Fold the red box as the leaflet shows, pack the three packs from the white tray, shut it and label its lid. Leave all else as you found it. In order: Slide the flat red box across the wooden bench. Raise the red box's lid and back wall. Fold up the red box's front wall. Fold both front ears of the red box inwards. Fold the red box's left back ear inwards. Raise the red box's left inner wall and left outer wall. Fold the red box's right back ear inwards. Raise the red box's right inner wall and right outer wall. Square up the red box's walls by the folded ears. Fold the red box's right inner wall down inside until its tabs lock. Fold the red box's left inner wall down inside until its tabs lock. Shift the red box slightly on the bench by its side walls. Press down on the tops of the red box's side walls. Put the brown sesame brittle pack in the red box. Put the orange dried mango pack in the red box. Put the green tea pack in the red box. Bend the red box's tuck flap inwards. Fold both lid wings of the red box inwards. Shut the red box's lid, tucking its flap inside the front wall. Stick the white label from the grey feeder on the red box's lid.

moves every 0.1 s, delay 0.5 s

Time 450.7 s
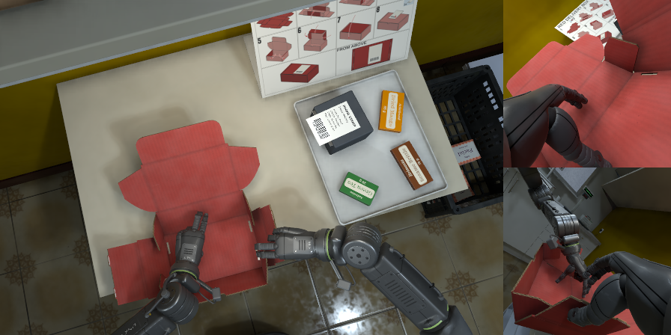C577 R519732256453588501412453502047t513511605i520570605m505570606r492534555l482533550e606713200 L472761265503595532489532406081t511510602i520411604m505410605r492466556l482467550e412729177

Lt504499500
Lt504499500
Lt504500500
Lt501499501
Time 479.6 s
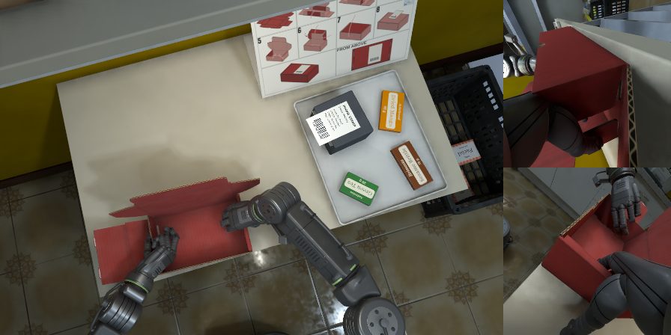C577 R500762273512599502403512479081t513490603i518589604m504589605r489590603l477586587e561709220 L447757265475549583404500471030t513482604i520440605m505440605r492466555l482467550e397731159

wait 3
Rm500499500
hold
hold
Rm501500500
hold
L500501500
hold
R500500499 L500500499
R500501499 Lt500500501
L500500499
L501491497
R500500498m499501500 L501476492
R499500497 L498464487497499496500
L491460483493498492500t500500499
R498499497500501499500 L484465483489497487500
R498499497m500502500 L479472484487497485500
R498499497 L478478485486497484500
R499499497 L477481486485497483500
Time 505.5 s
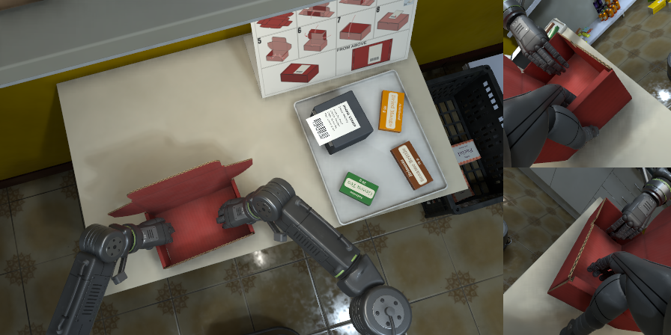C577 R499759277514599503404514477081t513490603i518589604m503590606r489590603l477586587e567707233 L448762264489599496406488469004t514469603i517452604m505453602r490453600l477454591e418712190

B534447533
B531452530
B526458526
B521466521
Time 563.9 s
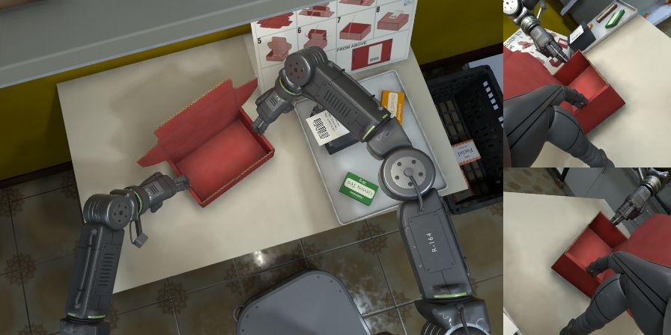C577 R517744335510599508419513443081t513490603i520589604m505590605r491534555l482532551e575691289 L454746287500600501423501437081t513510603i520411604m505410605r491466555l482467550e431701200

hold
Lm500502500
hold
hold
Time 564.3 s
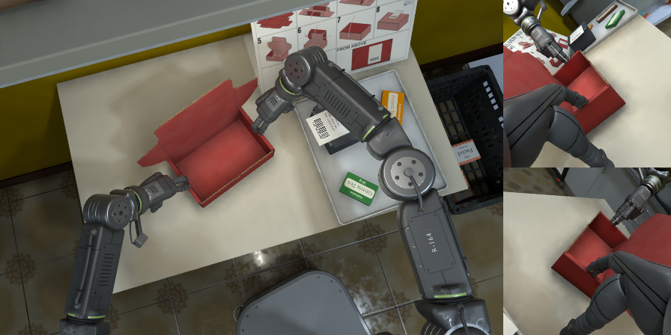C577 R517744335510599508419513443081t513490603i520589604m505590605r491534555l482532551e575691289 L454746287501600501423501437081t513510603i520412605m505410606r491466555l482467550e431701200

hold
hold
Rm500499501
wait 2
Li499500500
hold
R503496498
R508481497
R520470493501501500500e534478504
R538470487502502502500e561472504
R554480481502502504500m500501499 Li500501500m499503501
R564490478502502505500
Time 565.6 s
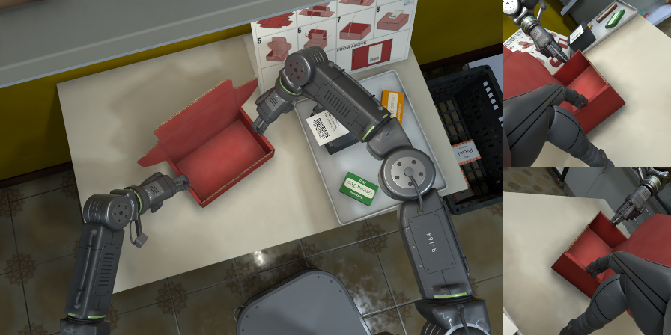C577 R518744335510599508419513443081t513490603i520589604m505590606r491534555l482532551e575691289 L454746287500600501423501437081t513510603i519411604m505410605r491466555l482467550e431701200

R568496476501502505500 Li501501500
R568499476501503505500 Li501500500m499502501
R568500476501503505500
R568500476501503504500e570506470
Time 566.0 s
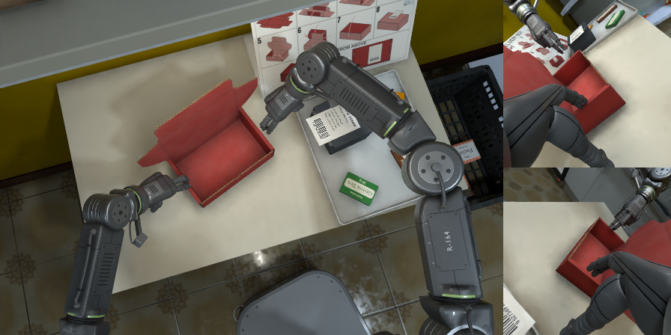C577 R527736332509599510418513444081t513490603i520589604m505589606r491534555l482532551e592683291 L454746287501600501422501437081t513510603i519411604m506410605r491466555l482467550e431702200

R568500476501502504500e565508466
R568501476501502504500e560509462
R567501477501502505500
R567501477502503505500
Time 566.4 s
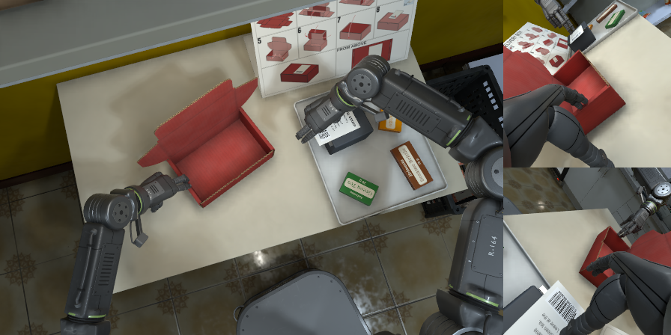C577 R549735325504599512416510447081t513490603i520589604m505590605r491534555l482532551e620683286 L455746287501600501422501437081t513510603i520411604m505411605r491466555l482467550e431702200

R567501477502503505500 Lm500501500
R568500477502503504500
R568502477501502504500
R567505477501502504500
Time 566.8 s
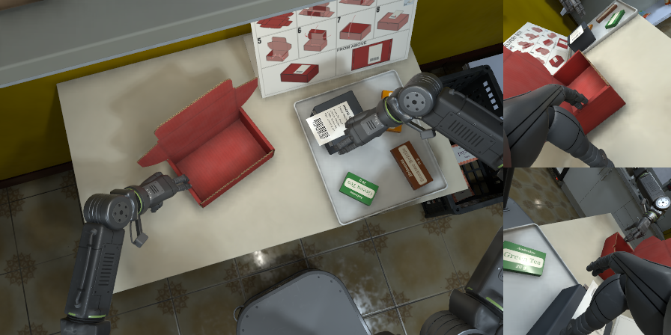C577 R571735318499599514414506449081t513490603i520589604m505590605r491534555l482532551e641685274 L455746287501600501422501437081t513510603i520411604m505411605r491466555l482467550e431702200

R559514481501502503500 Lm500501501
R543528489501502502500
R526533496
R512525500 Lm500501501
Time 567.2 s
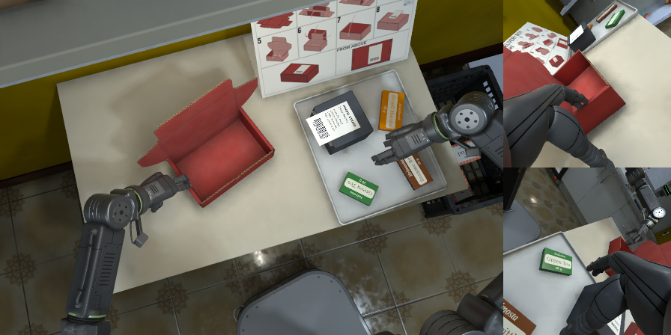C577 R592735311494598517412503452081t513490603i520589604m505590605r491534555l482532551e656692257 L455746287500600501422501437081t513510603i520411604m505411605r491466555l482467550e431702200

hold
hold
hold
hold
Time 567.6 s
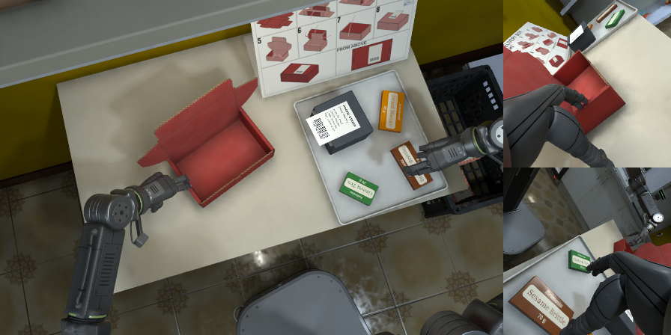C577 R607741307491598518411500454081t513490603i520589604m505590605r491534555l482532551e662697247 L455746287500600501423501437081t513510603i520411604m505411605r491466555l482467550e431702200

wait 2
R499499499 Lm500501500
R498499499 Lm499500500
Lm499500500
Lm500500501
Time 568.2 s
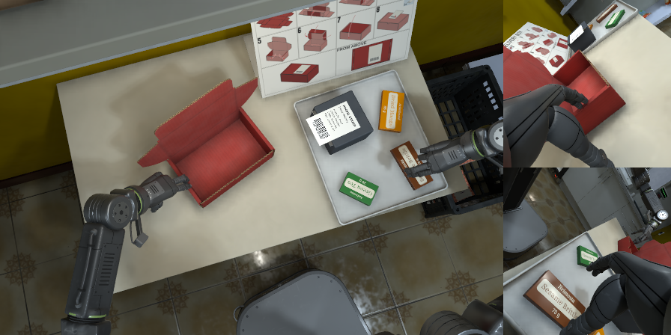C577 R609746308491598518411500454081t513490603i520589604m505590605r491534555l482532551e662697246 L455746287500600501423501437081t513510603i520411604m505411605r491466555l482467550e431702200

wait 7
R500499499 Lm499500500
hold
hold
hold
hold
hold
Li499500500m500501500
hold
hold
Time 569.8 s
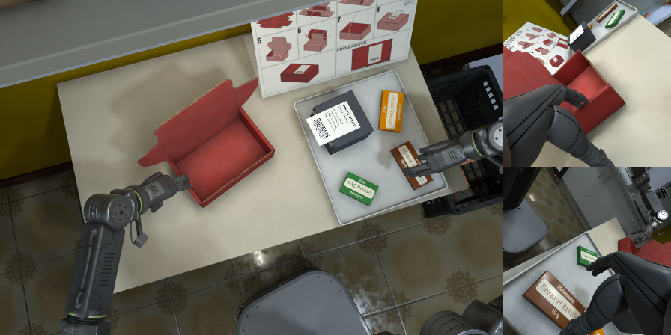C577 R609746308491598518411500454081t513490603i520589604m505590605r491534555l482532551e662697246 L455746287500600501423501437081t513510603i520411604m505410605r491466555l482467550e431702200

Lm500500501
L500501499
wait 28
Lm500499500
hold
hold
hold
hold
Lm500500501
Li501500500
hold
R499506500t500509501i500491501m500495500
R498518502
R497530504m500495500
R496537506m500495500
R496536506501499500500m500495500
R497531505 Lm500501500
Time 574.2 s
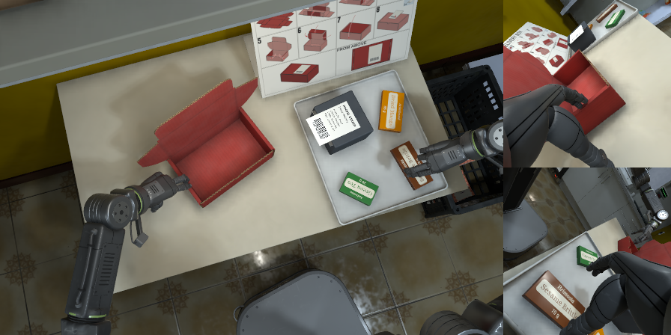C577 R609746308491598518411500454081t513491603i520587605m505589605r491534555l482532551e662697246 L455746287500600501423501437081t513510603i520411604m505410606r491466555l482467550e431702200

R498522503
R499512501
hold
hold
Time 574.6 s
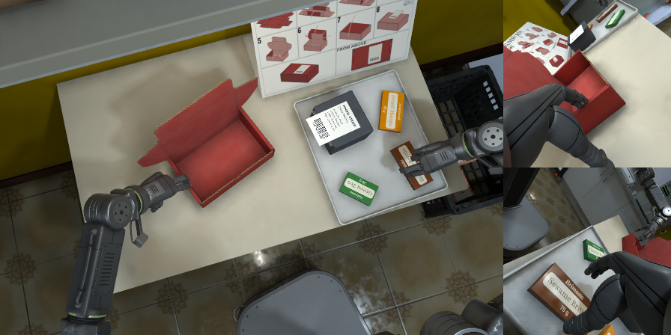C577 R608757310491598518411500454070t513499604i520580605m505582605r491534555l482532551e660696250 L455746287500600501423501437081t513510603i520411604m505410606r491466555l482467550e431702200

Lm499500500
hold
Rt500505500i500497500m500497500
Rt500507500i500494500m500495500 Li499500500
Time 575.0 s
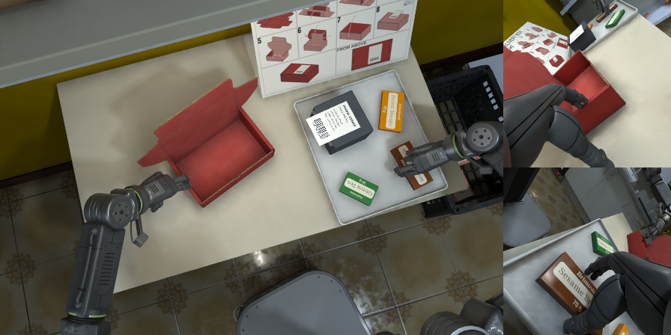C577 R607763311491598518412500453069t513499604i520580605m505580605r491534555l482532551e659696252 L455746287500600501423501437081t513510603i520411604m506410605r491466555l482467550e431702200

Rt500507500m500495500
Rt500507500i500494500m500495500
Rt499506500i500494500m500495500 Lm500500501
Rt499506500m500495500
Rt500500501i501500500m500495500
Rt500505500i500498500m500499500
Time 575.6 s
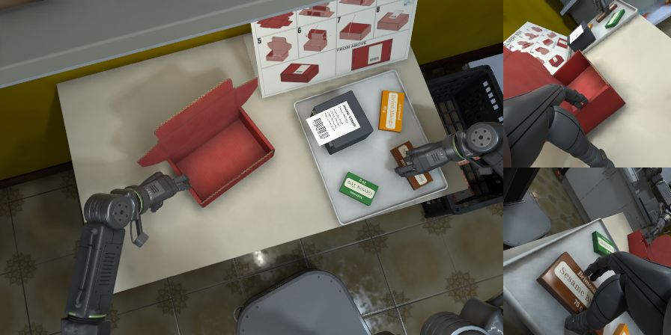C577 R607763311491598518412500453060t513503604i519576605m505577605r491534555l482532551e659696252 L455746287500600501423501437081t513510603i520411604m505410605r491466555l482467550e431702200

Rt501514499i500494500m500495499r500500498l500500498
Rt501523497i499490500m500492499l501500498
R499498499t502523496i499488499m500490498r500500497l501500498
R499489499t502523496i499488499m500489498l501500498
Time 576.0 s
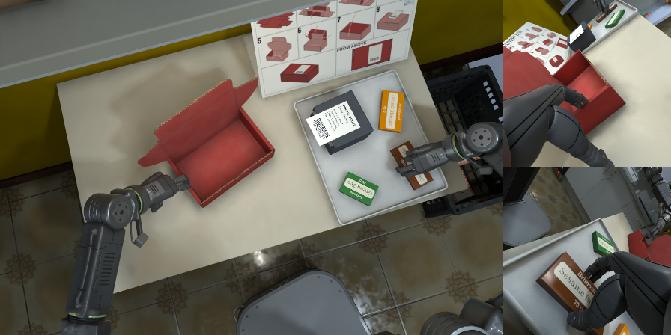C577 R607762311491598518412500453052t513507605i520572605m505572605r491534555l482532551e659696252 L455746287500600501423501437081t513510603i520411604m505410605r491466555l482467550e431702200

R499477499r500500498l501500498
R499461499i499487499r500500498l501500498
R500449499r500500498l500500498
R500443499 Lm500501500
R500446499r500500498l500500498
R499461499
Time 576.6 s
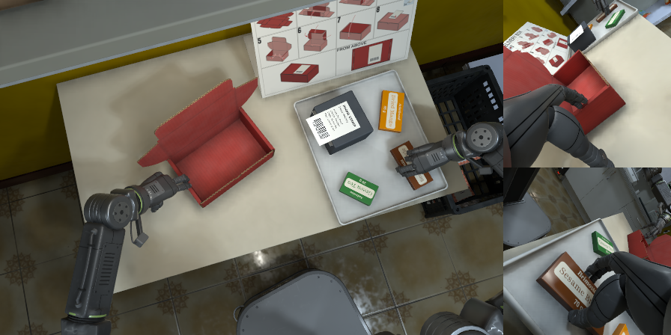C577 R607762311491598518412500453050t513509604i520572605m505572605r492534553l483532548e659696252 L455746287500600501423501437081t513510603i520411604m505410605r491466555l482467550e431702200

Lm500500501
Rr500501498l500501499
R500497499
hold
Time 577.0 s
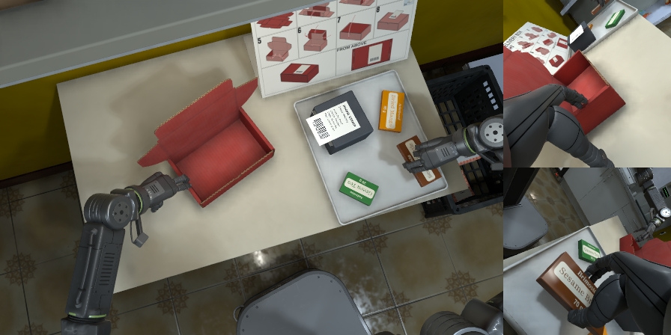C577 R607745311491598519412500453050t513509604i520572605m505572605r492533550l482532546e661695249 L455746287500600501423501437081t513510603i520411604m505410605r491466555l482467550e431702200

hold
R480499500500506500500
R460498501500513500500r500501499l500501499
R442498502500518500500
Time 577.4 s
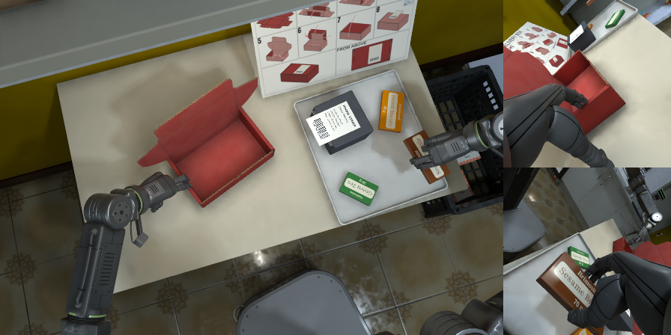C577 R607738311491598519412500453050t513509604i520572605m505572605r492533549l482533545e661695249 L455746287500600501423501437081t513510603i520411604m505410605r491466555l482467550e431702200

R434497501500521501500
R431498501500522501500
R429497501500522501500r499501500l500501500
R429497501501522501500e477488532
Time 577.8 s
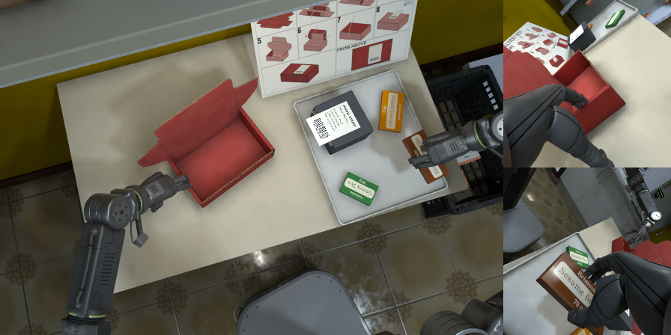C577 R603738311492598519409501458050t513509604i520572605m505572605r492534548l482534544e660695250 L455746287500600501423501437081t513510603i519411604m505410605r491466555l482467550e431702200

R428497501501522501500e472485535
R428497501501522502500e466481538
R428497501501522502500e460480540 Lm499500500
R429497501501522502500e452480541
